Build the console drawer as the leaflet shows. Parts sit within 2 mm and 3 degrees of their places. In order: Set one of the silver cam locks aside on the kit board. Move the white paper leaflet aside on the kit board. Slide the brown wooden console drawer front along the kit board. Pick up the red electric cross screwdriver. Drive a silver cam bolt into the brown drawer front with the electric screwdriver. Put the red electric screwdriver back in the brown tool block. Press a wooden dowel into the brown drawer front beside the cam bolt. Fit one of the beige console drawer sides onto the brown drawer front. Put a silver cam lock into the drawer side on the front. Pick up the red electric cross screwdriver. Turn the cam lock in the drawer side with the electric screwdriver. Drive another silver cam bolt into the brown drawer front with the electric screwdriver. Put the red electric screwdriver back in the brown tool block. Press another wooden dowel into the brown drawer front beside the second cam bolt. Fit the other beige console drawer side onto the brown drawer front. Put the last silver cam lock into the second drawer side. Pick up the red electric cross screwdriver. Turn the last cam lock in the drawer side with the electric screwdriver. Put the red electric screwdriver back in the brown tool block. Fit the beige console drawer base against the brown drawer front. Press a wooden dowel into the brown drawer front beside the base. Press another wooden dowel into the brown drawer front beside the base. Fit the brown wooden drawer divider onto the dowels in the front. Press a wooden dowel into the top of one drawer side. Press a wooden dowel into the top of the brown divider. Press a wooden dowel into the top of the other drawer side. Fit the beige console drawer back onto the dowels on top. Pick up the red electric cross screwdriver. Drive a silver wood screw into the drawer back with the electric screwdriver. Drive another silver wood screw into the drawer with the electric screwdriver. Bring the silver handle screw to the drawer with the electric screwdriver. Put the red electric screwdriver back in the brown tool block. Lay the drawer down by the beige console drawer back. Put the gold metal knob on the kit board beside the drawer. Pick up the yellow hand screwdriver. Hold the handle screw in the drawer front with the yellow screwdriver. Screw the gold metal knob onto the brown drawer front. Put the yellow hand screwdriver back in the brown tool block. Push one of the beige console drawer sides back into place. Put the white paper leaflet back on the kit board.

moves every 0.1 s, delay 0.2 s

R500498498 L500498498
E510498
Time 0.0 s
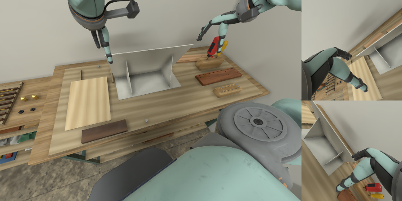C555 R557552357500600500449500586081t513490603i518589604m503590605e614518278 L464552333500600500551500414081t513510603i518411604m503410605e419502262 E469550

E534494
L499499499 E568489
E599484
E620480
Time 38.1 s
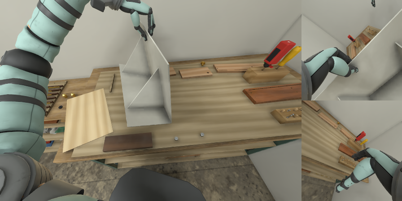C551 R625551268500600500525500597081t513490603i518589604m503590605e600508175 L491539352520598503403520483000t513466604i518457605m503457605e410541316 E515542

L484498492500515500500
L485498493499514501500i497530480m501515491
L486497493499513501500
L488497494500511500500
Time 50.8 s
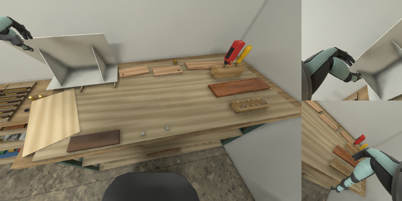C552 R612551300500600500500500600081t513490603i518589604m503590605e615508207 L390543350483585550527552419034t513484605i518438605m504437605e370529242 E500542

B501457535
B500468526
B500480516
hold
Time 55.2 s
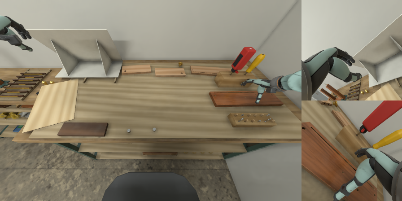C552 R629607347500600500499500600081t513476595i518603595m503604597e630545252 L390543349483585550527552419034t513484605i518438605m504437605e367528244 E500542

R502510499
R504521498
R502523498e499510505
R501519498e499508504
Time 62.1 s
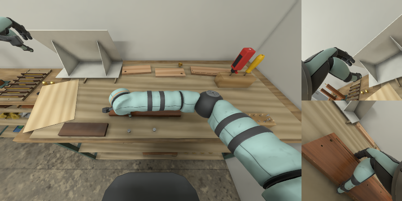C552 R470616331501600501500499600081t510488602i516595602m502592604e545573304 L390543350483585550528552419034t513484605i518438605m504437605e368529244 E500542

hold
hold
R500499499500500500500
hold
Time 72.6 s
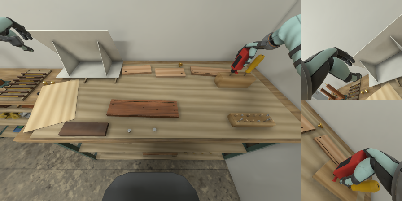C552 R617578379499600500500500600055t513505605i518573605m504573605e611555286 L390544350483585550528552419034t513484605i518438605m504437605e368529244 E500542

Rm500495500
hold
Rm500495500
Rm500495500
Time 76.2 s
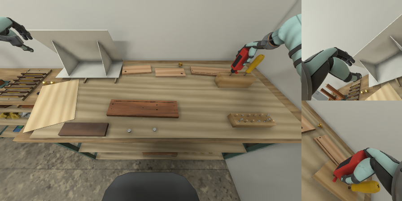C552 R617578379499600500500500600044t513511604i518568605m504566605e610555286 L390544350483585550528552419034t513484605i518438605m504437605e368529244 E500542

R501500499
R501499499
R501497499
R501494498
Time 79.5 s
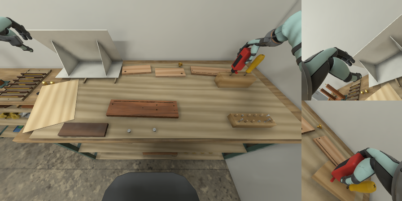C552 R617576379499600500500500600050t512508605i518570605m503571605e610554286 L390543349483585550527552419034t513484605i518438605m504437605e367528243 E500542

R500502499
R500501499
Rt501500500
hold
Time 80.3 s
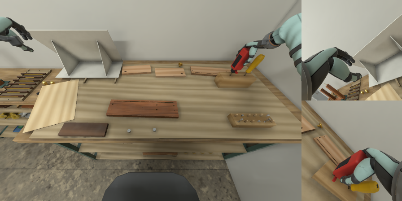C552 R617577379499600500500500600050t513508605i518570605m503571605e610555286 L390544349483585550528552419034t513484605i518438605m504437605e368529244 E500542

Rm500495500
Rm500500501
Rt500507500i500495500m500498500
hold
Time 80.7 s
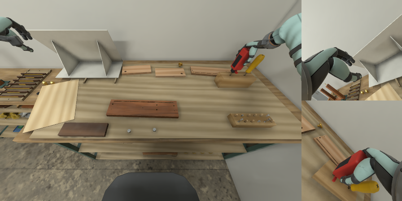C552 R617577379499600500500500600049t513508605i518571605m503567605e610555286 L390544349483585550528552419034t513484605i518438605m504437605e368529244 E500542

Rt500507500m500497499
Rm500496499
Rt500502500
hold
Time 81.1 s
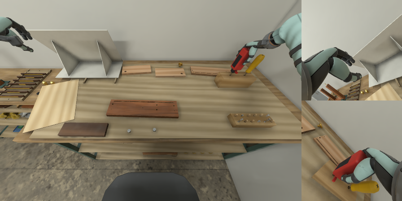C552 R617577379499600500500500600041t513513605i518567605m503566605e610555286 L390544349483585550528552419034t513484605i518438605m504437605e368529244 E500542

hold
hold
hold
hold
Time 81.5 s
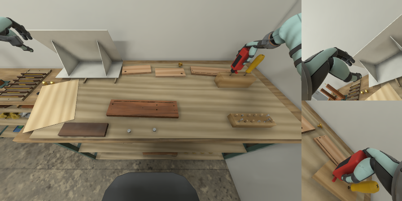C552 R617577379499600500500500600041t513513605i518567605m503566605e610555286 L390544349483585550528552419034t513484605i518438605m504437605e368529244 E500542

hold
hold
hold
hold
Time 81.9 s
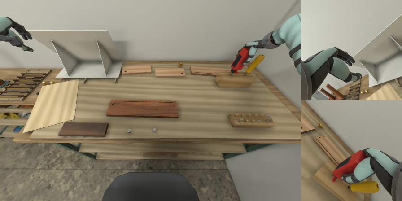C552 R617577379499600500500500600041t513513605i518567605m503566605e610555286 L390544349483585550528552419034t513484605i518438605m504437605e368529244 E500542

hold
hold
hold
hold
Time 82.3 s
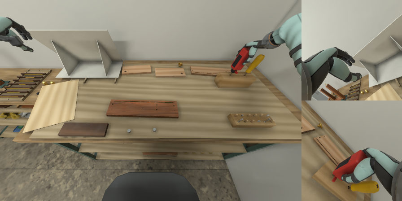C552 R617577379499600500500500600041t513513605i518567605m503566605e610555286 L390544349483585550528552419034t513484605i518438605m504437605e368529244 E500542

hold
hold
hold
hold
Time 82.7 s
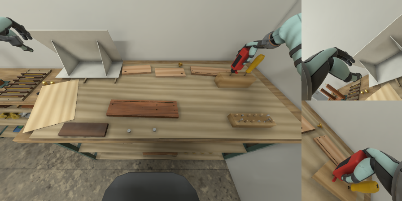C552 R617577379499600500500500600041t513513605i518567605m503566605e610555286 L390544349483585550528552419034t513484605i518438605m504437605e368529244 E500542

hold
hold
hold
hold
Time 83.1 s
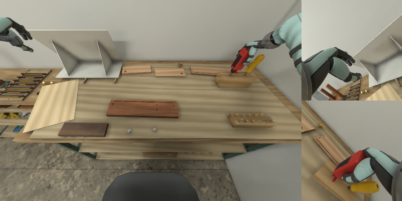C552 R617577379499600500500500600041t513513605i518567605m503566605e610555286 L390544349483585550528552419034t513484605i518438605m504437605e368529244 E500542

hold
hold
hold
hold
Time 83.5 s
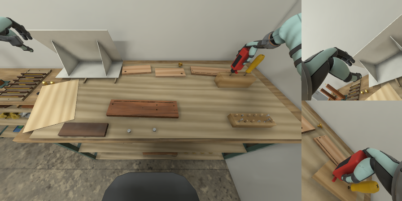C552 R617577379499600500500500600041t513513605i518567605m503566605e610555286 L390544349483585550528552419034t513484605i518438605m504437605e368529244 E500542

Rt499501500
hold
hold
hold
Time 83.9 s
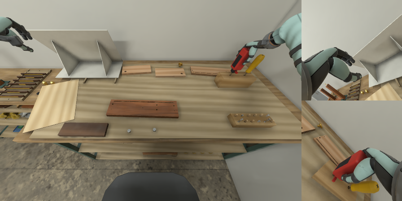C552 R617577379499600500500500600041t513513605i518567605m503566605e610555286 L390544349483585550528552419034t513484605i518438605m504437605e368529244 E500542

hold
hold
hold
hold
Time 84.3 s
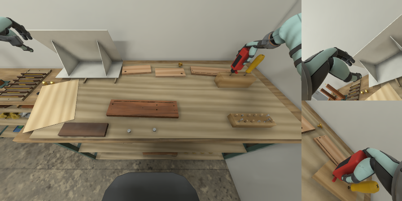C552 R617577379499600500500500600041t513513605i518567605m503566605e610555286 L390544349483585550528552419034t513484605i518438605m504437605e368529244 E500542

hold
hold
hold
hold
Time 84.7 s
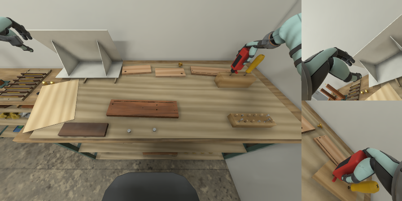C552 R617577379499600500500500600041t513513605i518567605m503566605e610555286 L390543349483585550528552419034t513484605i518438605m504437605e368529244 E500542

hold
hold
hold
hold
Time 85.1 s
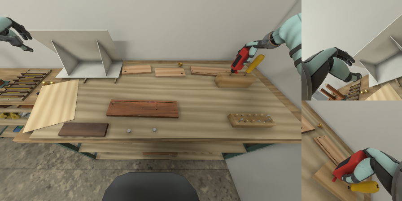C552 R617577379499600500500500600041t513513605i518567605m503566605e610555286 L390543349483585550528552419034t513484605i518438605m504437605e368529244 E500542

hold
hold
hold
hold
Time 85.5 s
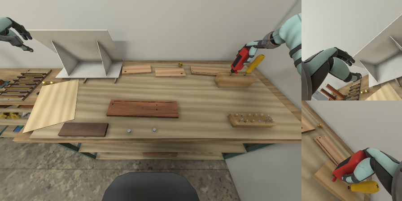C552 R617577379499600500500500600041t513513605i518567605m503566605e610555286 L390543349483585550528552419034t513484605i518438605m504437605e368529244 E500542

hold
hold
hold
R501499499
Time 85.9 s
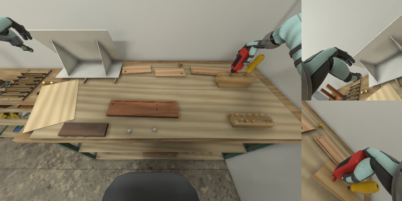C552 R617577379499600500500500600041t513513605i518567605m503566605e610555286 L390543349483585550528552419034t513484605i518438605m504437605e368529244 E500542

R501498499
R500497499t501502500
hold
R500497498t501508499i499494499m500492498
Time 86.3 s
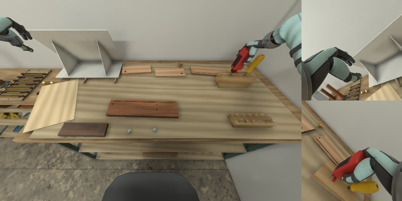C552 R617577379499600500500500600041t513513605i518567605m503566605e610555286 L390543349483585550527552419034t513484605i518438605m504437605e367529243 E500542

Rt500509498i499493499m500491498
Rt500510498i500493499
Rt500511498i500493499m501491498
hold
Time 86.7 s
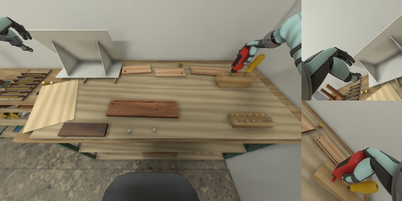C552 R617577379499600500500500600038t514514604i517565605m503565605e610555286 L390543349483585550527552419034t513484605i518438605m504437605e367528243 E500542

Rt500513498i500492499m500490498
hold
Rt500515497i500491499m500490497
Rt500516497i500490499
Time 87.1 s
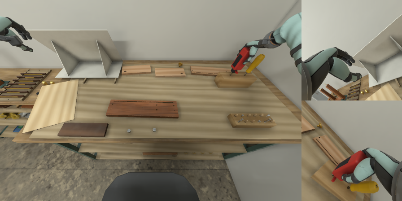C552 R617577379499600500500500600038t513514604i518565605m503564606e610555286 L390543349483585550527552419034t513484605i518438605m504437605e367528243 E500542

R499495498t500518497m501489497
R499493498t501519496i500489498
R499489498
R500484498t501520495i499488497m500488496
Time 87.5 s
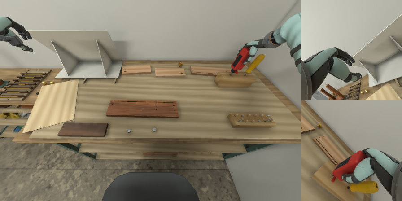C552 R617576379499600500500500600037t513515604i518564605m503564606e610555286 L390543349483585550527552419034t513484605i518438605m504437605e367528243 E500542

R500477498t501522495i499487497
R499473497
R498475498t501524494i500486497m500487496
R499479498
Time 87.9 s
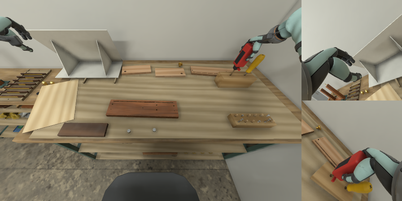C552 R617571379499600500500500600037t513515604i518564605m503564606e609551287 L390543349483585550527552419034t513484605i518438605m504437605e367528243 E500542

R499487498t501526493i500484497m501486496
R500494498
Rt502528492i499483496m501485495
hold
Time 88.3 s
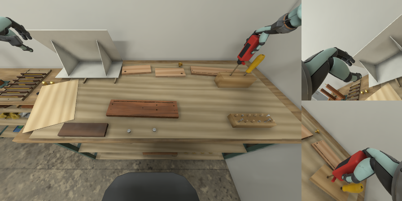C552 R617563379499600500500500600036t513515604i518564605m503564606e607547289 L390543349483585550527552419034t513484605i518438605m504437605e367528243 E500542

R499495498t502530491i499482496 L502499498
R499482497 L514501497500503500500
R497471494t502532489i500481495m500484494 L528503496500506501500
R493475477500497500500 L540505495500509501500
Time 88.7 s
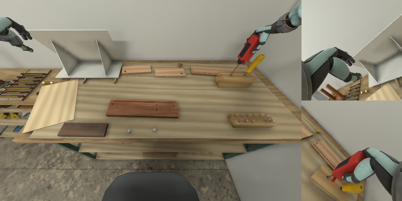C552 R617562379499600500500500600036t513515604i518564605m504564606e607546289 L391544349483585550527552419034t513484605i518438605m504437605e367528243 E500542

R490485459500494500500t503533488i499479494m500483494 L548507494500511501500
R489494448500493500500t503534488e537510457 L552507493499511501500
R488499445500493501500t503535487i499478494e535504452 L553507493499511501500
R487501445499492501500 L553507493500511501500
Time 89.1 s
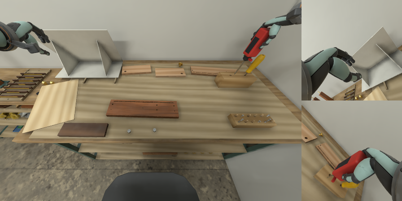C552 R614554370499600500496500600036t513515604i518564605m504564605e613546282 L407546348488585551516552416034t513484605i518438605m504437605e368532249 E500542

R486501446499492501500t504537485i499477493m500482493 L551508494500511501500
R485501445499492501500 L551508495499511501500
R486501446499493501500t504538484i499475492m501481493 L549508495499511501500
R487500455498494501500e506477453 L541506495500510501500
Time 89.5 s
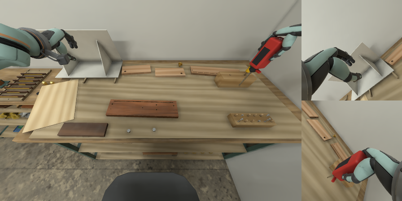C552 R609554347500600501485499599036t513515604i518564605m503564605e627545260 L431550346495585552501552415034t513484605i518438605m504437605e370539263 E500542

R488499464498494501500t504540483i501474492e505504475 L533504495500508500500
R490500468499495501500e506524488 L529504497500506500500
R490501466499495501500t504541481i500473491m500480492 L532505497499507501500
R489500458499494500500t504542481 L542506495499509501500
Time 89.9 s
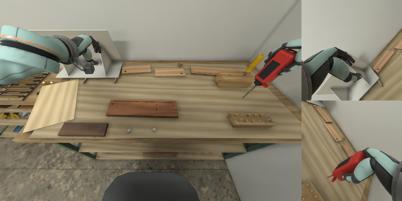C552 R603555328499600501475499597036t513516604i517563605m504564605e631539241 L450554344501586552488551415034t513484605i518438605m504437605e378545277 E500542

R490502458499494500500t504543480i498472490m500479492 L549507494500511501500e530509530
R493510469499496500500t505544479 L551509493500511501500e532509529
R496512483 L551511494500511501500e534510527
R498506494499499500500 L550513495499511501500
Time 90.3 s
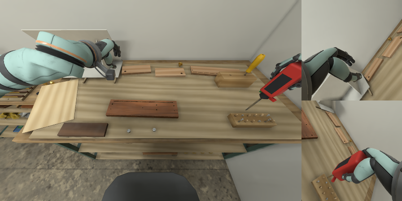C552 R599558311499600501467499594035t513516604i520563605m504564605e633556233 L471557342506586550474550417034t513484605i518438605m504437605e392549292 E500542

Rt505545478i496471489m500478491 L549514495499511501500
R498497499 L548515495500511500500
L548517494500511500500
L548518494500511501500
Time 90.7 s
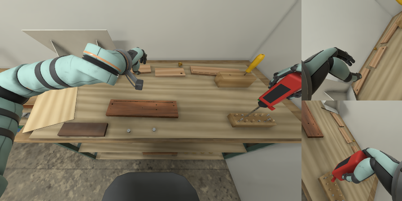C552 R598561308499600500466500594035t513516604i515563605m503564605e633558232 L494564340512587547460548422034t513484605i518438605m504437605e408554301 E500542

L547519494500511501500
L547520494500510500500e535512507
L547520495499510500500
L547519495499511501500
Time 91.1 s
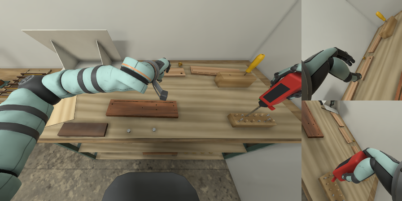C552 R598561308499600500466500594035t514516604i513563605m502563605e633558232 L516573338518588545447547429034t513484605i518438605m504437605e424560306 E500542

L547519495500511500500
Rt503545478i504470489m502480492 L547519495500511500500
L546519496500510500500e536504498
L547520496500510501500
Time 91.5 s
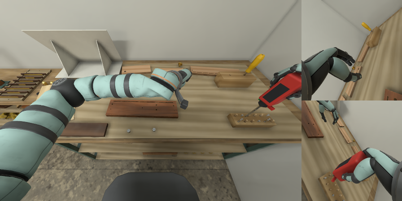C552 R598561308499600500466500594035t514516604i513563605m502563605e633558232 L535581337523588541437545437034t513484605i518438605m504437605e436564307 E500542

L547519495500511501500
L547519495499511500500
L545518496499510500500
L543518497500509500500e542496487
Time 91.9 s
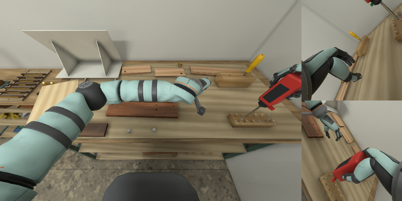C552 R598561308499600500466500594035t513516604i514563605m502563605e632558232 L557591335527589536427543447034t513484605i518438605m504437605e453565305 E500542

L538515497500508500500e538488487
L527510497500507500500e531485489
Rt503545478 L515504499e520488491
L505500500500501499500
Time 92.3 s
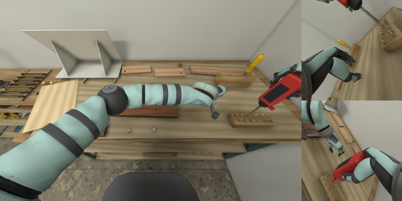C552 R598561308499600500466500594035t513516604i514563605m502563605e632557232 L576599333530590532419542458034t513484605i518438605m504437605e471563300 E500542

R498497498
hold
hold
hold
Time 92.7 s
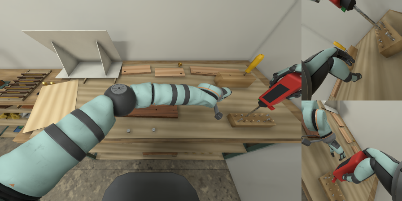C552 R598561308499600500466500594035t512516604i514563605m502563605e632558232 L581601333531590530418542461034t513484605i518438605m504437605e475560298 E500542

hold
hold
Rt503545478 L497498499
hold
hold
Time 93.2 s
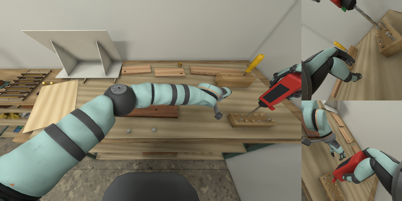C552 R598561308499600500466500594035t511516604i514563605m502563605e632558232 L581601333531590530418542461034t513484605i518438605m504437605e475560298 E500542

hold
R498502498501500502500
R497506497501500503500
R498504497 L499498498
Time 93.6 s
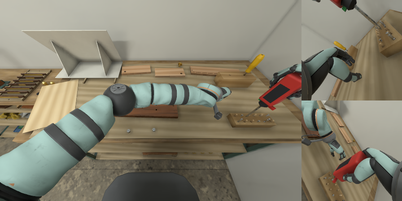C552 R598561308499600500466500594035t510516604i514563605m502564605e632558232 L580601333532590530418542460034t513484605i518438605m504437605e475560298 E500542

hold
hold
hold
hold
R498497498
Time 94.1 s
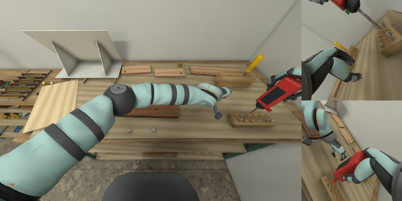C552 R597563308496600501466498594035t510516604i514563605m502564605e632561231 L581601333532590530418542460034t513484605i518438605m504437605e475560298 E500542

hold
hold
R499497498
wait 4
R498497498
hold
R498497499
hold
hold
